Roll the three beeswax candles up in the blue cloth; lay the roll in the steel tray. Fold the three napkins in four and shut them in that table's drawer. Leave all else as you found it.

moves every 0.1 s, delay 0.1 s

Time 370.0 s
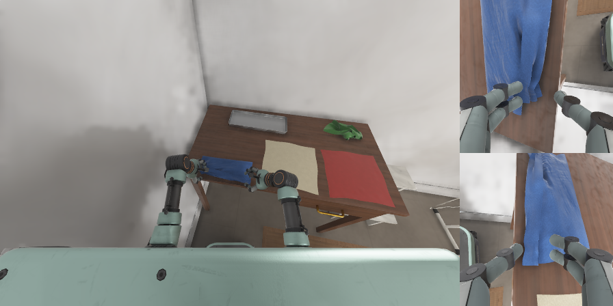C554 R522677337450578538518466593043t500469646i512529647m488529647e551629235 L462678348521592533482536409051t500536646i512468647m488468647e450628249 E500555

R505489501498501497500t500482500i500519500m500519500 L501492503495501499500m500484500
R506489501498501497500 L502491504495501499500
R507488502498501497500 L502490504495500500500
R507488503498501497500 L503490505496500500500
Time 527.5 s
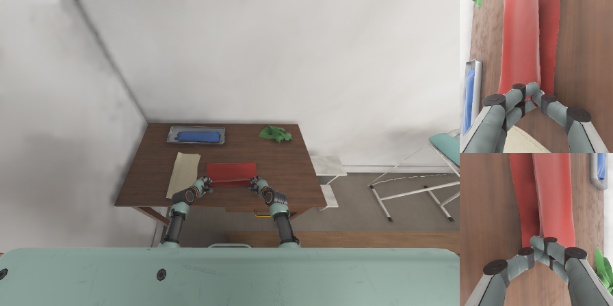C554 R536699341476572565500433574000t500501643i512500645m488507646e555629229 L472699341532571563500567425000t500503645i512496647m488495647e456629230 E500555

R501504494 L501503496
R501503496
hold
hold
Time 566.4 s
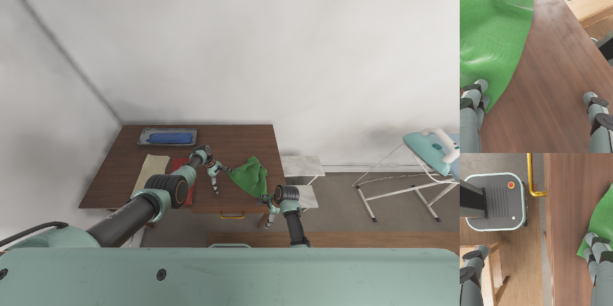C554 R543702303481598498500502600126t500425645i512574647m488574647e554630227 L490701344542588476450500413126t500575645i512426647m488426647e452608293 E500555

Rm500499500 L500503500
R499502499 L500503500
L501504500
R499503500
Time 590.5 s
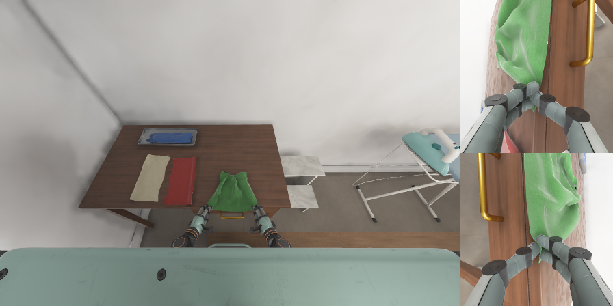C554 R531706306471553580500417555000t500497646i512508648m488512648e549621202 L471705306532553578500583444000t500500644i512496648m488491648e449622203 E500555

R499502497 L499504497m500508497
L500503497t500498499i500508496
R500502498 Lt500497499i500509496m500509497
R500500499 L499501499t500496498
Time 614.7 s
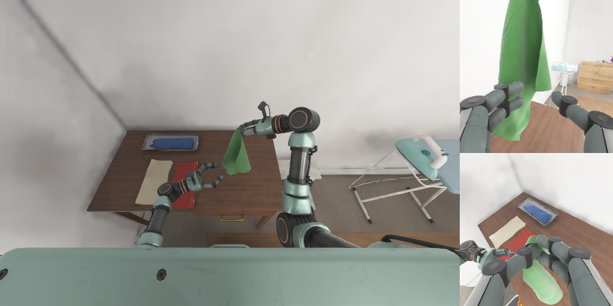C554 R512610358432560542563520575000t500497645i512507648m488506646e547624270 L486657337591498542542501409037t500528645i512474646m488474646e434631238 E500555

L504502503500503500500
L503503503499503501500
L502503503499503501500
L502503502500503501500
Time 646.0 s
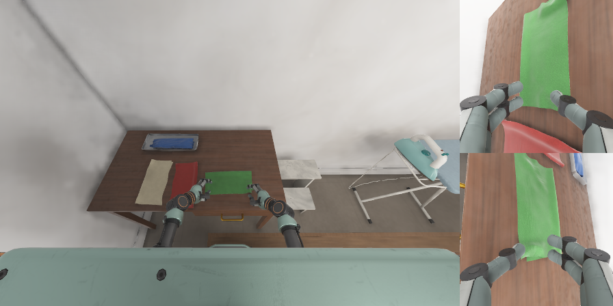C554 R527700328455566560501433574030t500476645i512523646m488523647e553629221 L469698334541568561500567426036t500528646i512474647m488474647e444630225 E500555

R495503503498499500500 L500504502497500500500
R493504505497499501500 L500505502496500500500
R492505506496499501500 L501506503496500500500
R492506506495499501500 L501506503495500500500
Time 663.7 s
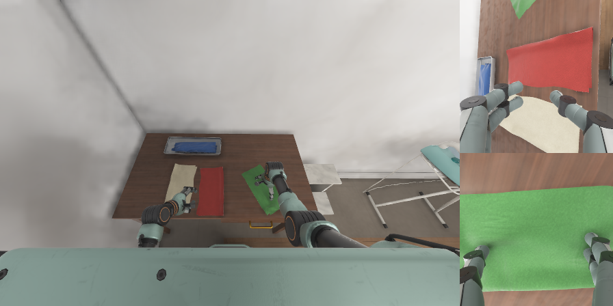C554 R555717342500600500462500592126t500425645i512574647m488574646e562623271 L457684315531578555500558418036t500527645i512474647m488474647e442623205 E500555

R505504496500513500500
R504504496500512501500i500499500
R504504496500512501500
R504504497501511500500i500500501
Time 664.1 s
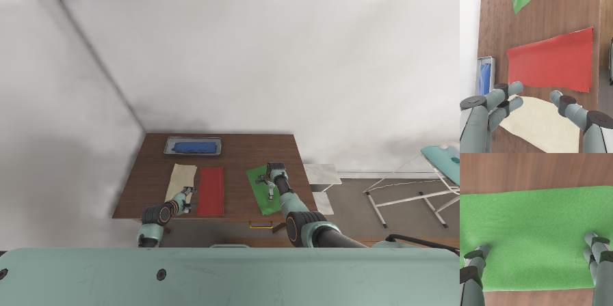C554 R557717341500600500482500598126t500425646i512573647m488574646e563623270 L457684315531578555500558418036t500527645i512474647m488474647e442623205 E500555

R504504497501510500500i500501500
R504504497500510500500
R503504497500509500500t500501501i500499500
R503504498501507500500
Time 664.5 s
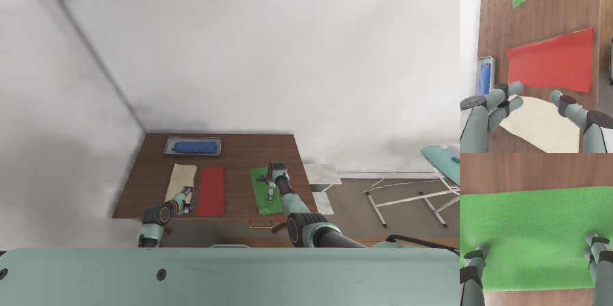C554 R558717340500600500495500600126t500425646i512575647m488574646e563624270 L457684315531578555500558418036t500527645i512474647m488474647e442623205 E500555

R502504498501505501500
hold
R501505498500501500500
Rt500502500
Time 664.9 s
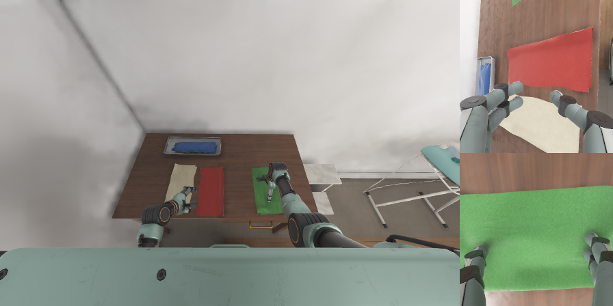C554 R558717341500600500500500600126t500424646i512574647m488574646e564624270 L457684315531578555500558418036t500527645i512474647m488474647e442623205 E500555

hold
R501501500
R502497499t500503501
R502492498t500502501
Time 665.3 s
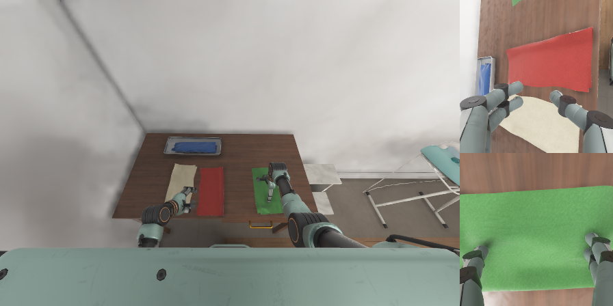C554 R558717340500600500500500600126t500426645i512574647m488574646e564624269 L457684315531578555500558418036t500527645i512474647m488474647e442623205 E500555

R501488497t500499500
R501487497t500501500i500498500m500498500
R500490499502500501500t500510500i500490500m500490500
R500496499504500501500t500512500i500488500m500488500
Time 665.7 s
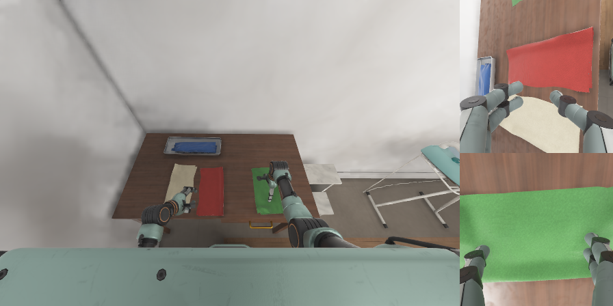C554 R558711340500600501500499600124t500429646i512570647m488570647e564626265 L457683315531578555500558418036t500527645i512474647m488474647e442623205 E500555

R501500499505499502500t500510499i500489499m500489499
R501500499506499502500t500507499i500490499m500489499
R500499499507499502500t500506500i500489500m500488500
R499498498508499503500t500506500i500488500m500487500
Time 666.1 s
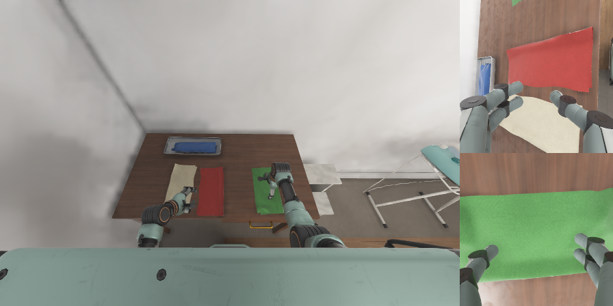C554 R558710340498600509499491600100t500440646i512557646m488557646e564628258 L457684315531578555500558418036t500527645i512474647m488474647e442623205 E500555

R499497498509499503500t500506500i500487500m500487500
R500496498509499503500t500507500i500488500m500488500
R500496498509498503500t500508500i500488500m500488500
R499497498510498503500t500509500i500488500m500488500
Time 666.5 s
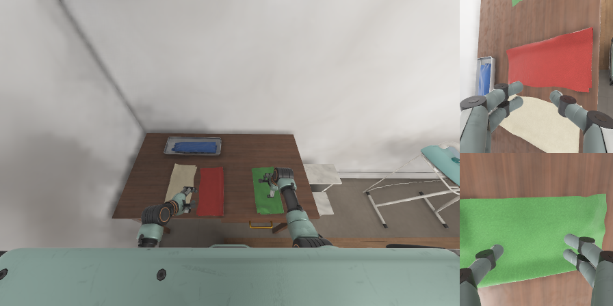C554 R557708340492597523498476597074t500449646i512541647m488540646e566629250 L457683315531578555500558418036t500527645i512474647m488474647e442623205 E500555

R499497498510499503500t500509500i500488500m500488500
R499496497510499503500t500509500i500488500m500488500
R499496496511498504500t500509500i500494500m500495500
R499497496511498504500t500511500i500495500m500495500
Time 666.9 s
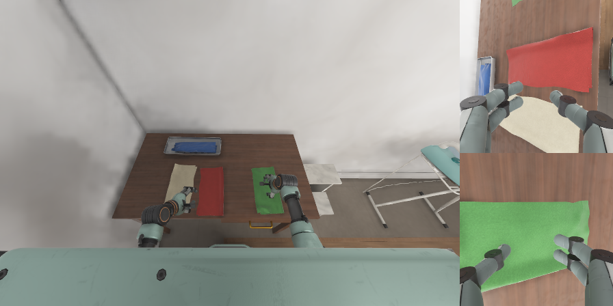C554 R556706339488593536497464593053t500459646i512529647m488528646e567630241 L457684315531578555500558418036t500527645i512474647m488474647e442623205 E500555

R500497496511498503500t500512500i500496500m500497500
R499496496511499503500t500512500
R499497495510499504500t500503499i500496499m500496499
R499498495510498504500t500501500i500499500m500499500
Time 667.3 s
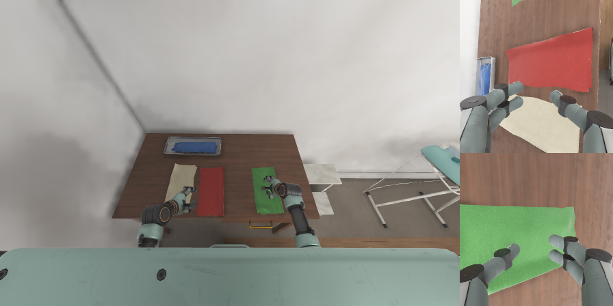C554 R555703338483585550498449586035t500472646i512524647m488525646e569630233 L457684315531578555500558418036t500527645i512474647m488474647e441623205 E500555

R499498494510498503500t500503499i500498500m500499500
R500498494510499503500t500509498i500496499m500496499
R500498494509498503500t500501500i500501500m500501500
R499499493508498503500t500500501
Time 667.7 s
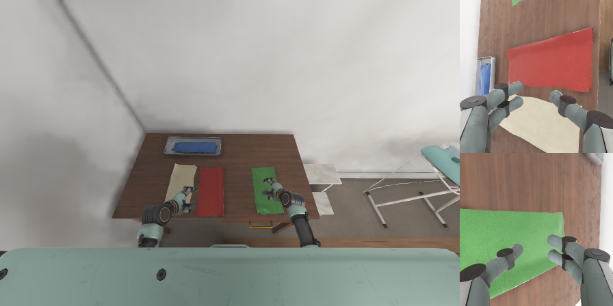C554 R555701336478575562499436577028t500477644i512521646m488522646e571629226 L457684315531578555500558418036t500527645i512474647m488474647e442623205 E500555

R499499494508499503500t500498501m500502501
R500499494507499503500
R501500494506499502500
R501500495506499501500
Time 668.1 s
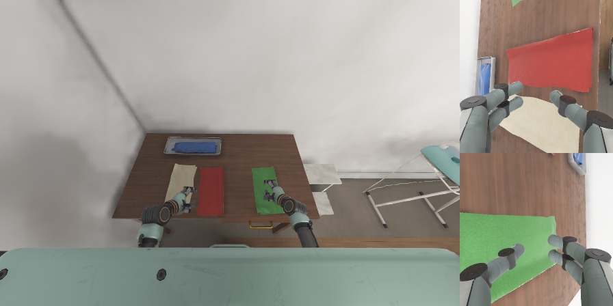C554 R554699334474566570500428569032t500475645i512524646m488524647e572628221 L457683315531578555500558418036t500527645i512474647m488474647e442623205 E500555

R501501496504499501500
hold
hold
hold
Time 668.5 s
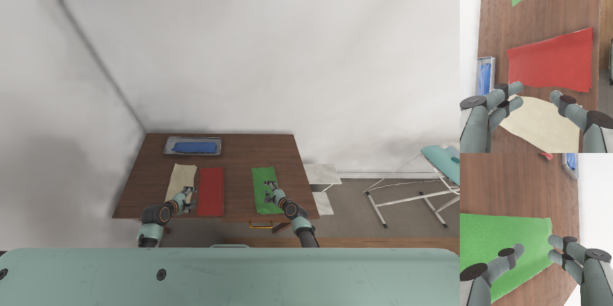C554 R554699333473564572500425566032t500475645i512524646m488524647e573628220 L457683315531578555500558418036t500527645i512474647m488474647e441623205 E500555

hold
R500502500
R500503500
hold
hold
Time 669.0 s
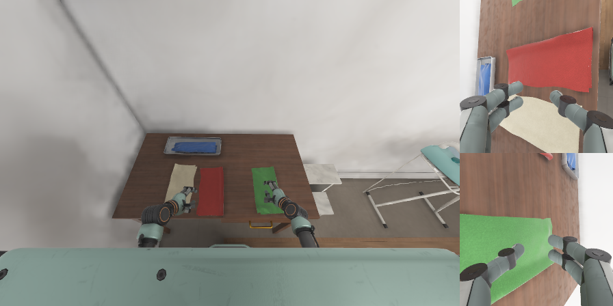C554 R553699333473564572500425566032t500475645i512524646m488524647e572628220 L457684315531578555500558418036t500527645i512474647m488474647e442623205 E500555

hold
B495500500
B485500500
B471500500
B459500500
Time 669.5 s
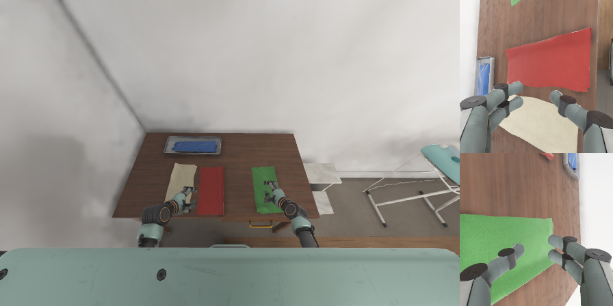C555 R553700332473564572500426567032t500475645i512524646m488524647e572627215 L457684314531578554500557418036t500527645i512474647m488474647e441622200 E500555

B448500500
B442500500
B440500500
B440500499
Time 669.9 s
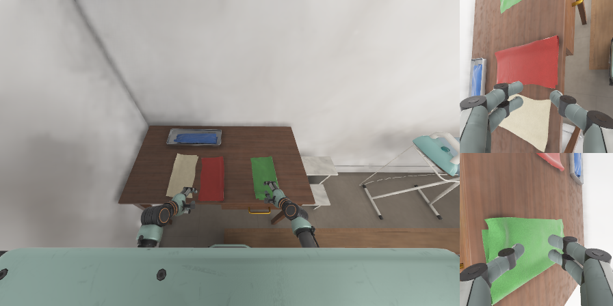C554 R553699334473564572500425566032t500475645i512524646m488524647e572628221 L457683315531578555500558418036t500527645i512474647m488474647e441623206 E500555

R501504503 B444500499
B451500500
B462500500
B473500500
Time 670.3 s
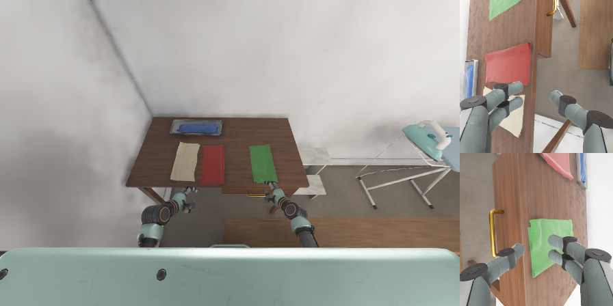C554 R553699334473564572500425566032t500475645i512524646m488524647e572628222 L457683316531577555500558419036t500527645i512474647m488474647e442623207 E500555

B486500500
hold
hold
hold
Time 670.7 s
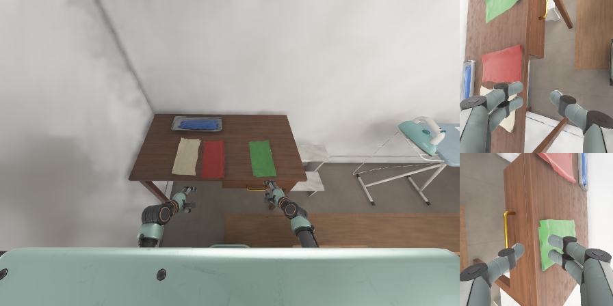C554 R553699334473564572500425566032t500475645i512524646m488524647e572628221 L457684316531578555500558418036t500527645i512474647m488474647e442623206 E500555

hold
hold
R502500497 L502499496 B500500500
R502504499 L502502499
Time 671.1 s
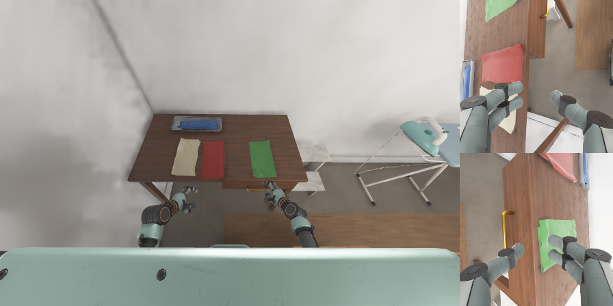C554 R553699334473564572500425566032t500475645i512524646m488524647e572628221 L457683316531578555500558418036t500527645i512474647m488474647e441623206 E500555

R502512501e488510498 L502510501e479508502
R501521501e488519497 L502519502e479517501
R501526500e487523498 L502524500e480520501
R501527499e487521500 L502526499e480519502
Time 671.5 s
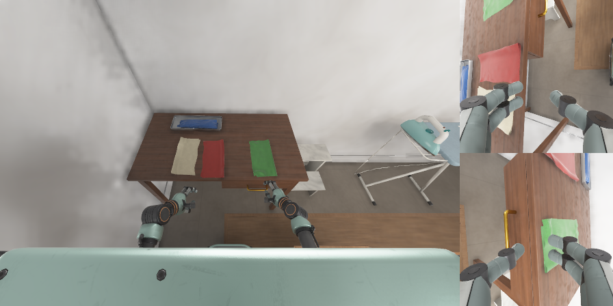C554 R554700333473564572500425567032t500475645i512524646m488524647e572628221 L457684315531578555500558418036t500527645i512474647m488474647e441623205 E500555

R501525498e488520499 L502523499e481518502
R501523498e488520498 L502520499e481518501
R501519499e489520496 L502517499e480518500
R501512499e489516495 L502511499e480514500
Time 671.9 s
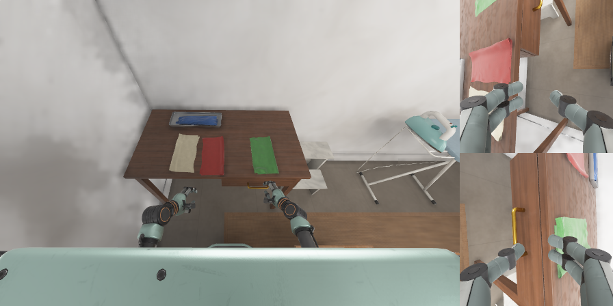C554 R553700334473564572500425566032t500475645i512524646m488524647e572628221 L457684316531578555500558418036t500527645i512474647m488474647e441623206 E500555

R501505499
hold
hold
hold
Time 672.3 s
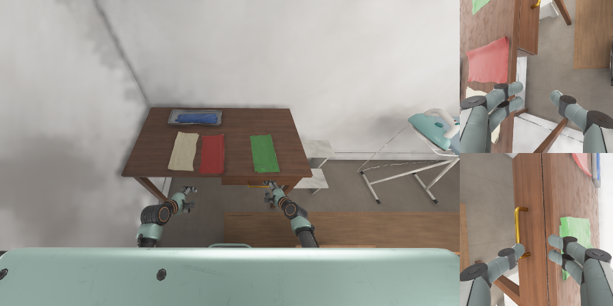C554 R553699334473564572500425566032t500475645i512524646m488524647e572628220 L456683315531578555500558418036t500527645i512474647m488474647e441623205 E500555

R501504500t500501500m500499500
R501507500t500503500i500499500m500498500
R501510500t500507498i500496499m500495499
R500512500t500500501i500499500m500499500
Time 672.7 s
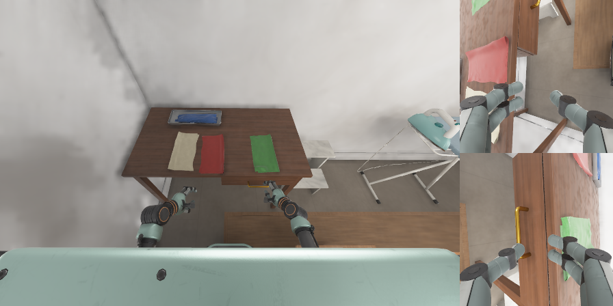C554 R553701334473564572500425566027t500478645i512523646m488522646e572628221 L456683315531578555500558418036t500527645i512474647m488474647e441623205 E500555

R500514500t500498500m500501500
R500516501t500497501
R501516501
R501517501
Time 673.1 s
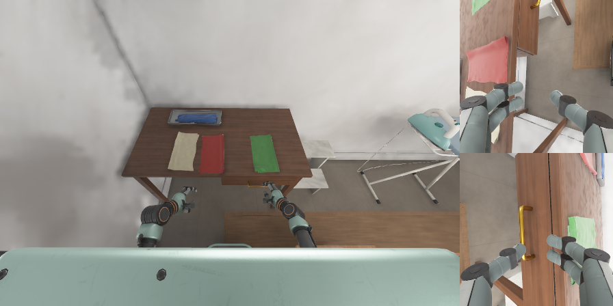C554 R553706334473564572500425566029t500476645i512522646m488522646e571629225 L456683315531578555500558418036t500527645i512474647m488474647e441623206 E500555

R500518501
R500518501499500500500
R500518501
R500517502
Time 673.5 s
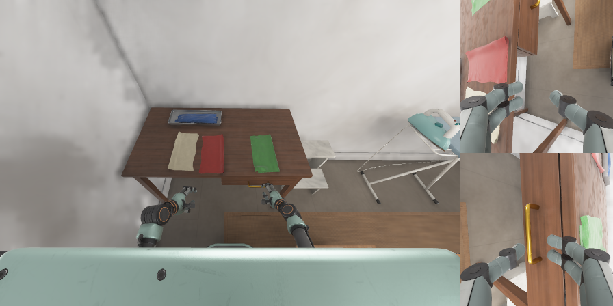C554 R553712335473564572500426567029t500476646i512522646m488523646e570629230 L456683315531578555500558418036t500527645i512474647m488474647e441623205 E500555

R500517502
R499517504
R498518506
R498517510
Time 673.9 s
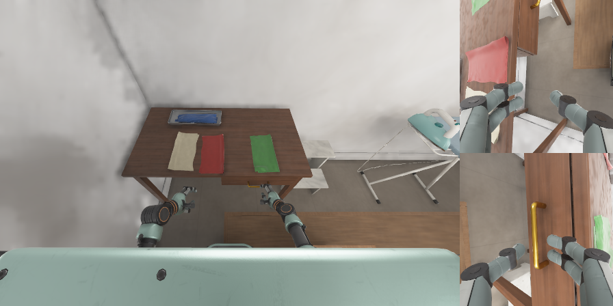C554 R551718338473564572500426567029t500476646i512522646m488523646e569630236 L456683315531578555500558418036t500527645i512474647m488474647e441623205 E500555

R498516511
R498515511
R498513509
R499509505
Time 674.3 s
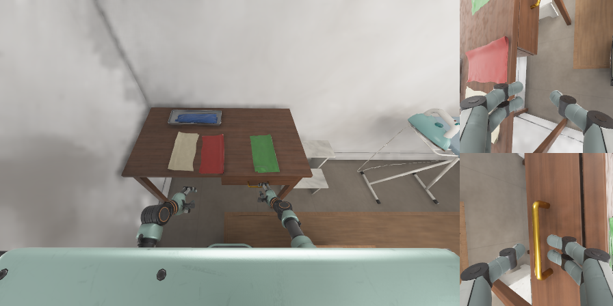C554 R550723342473564572500426567029t500476646i512522646m488523646e568630245 L456683315531578555500558418036t500527645i512474647m488474647e441623205 E500555

hold
R501505499
hold
hold
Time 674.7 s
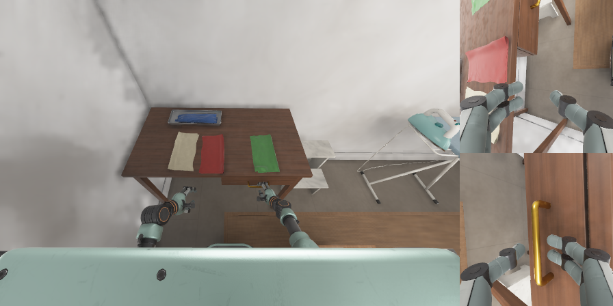C554 R550724343473564571500426567029t500476646i512522646m488523646e568630246 L456683315531578555500558418036t500527645i512474647m488474647e441623205 E500555

hold
R500505501
R500506503
R499507504
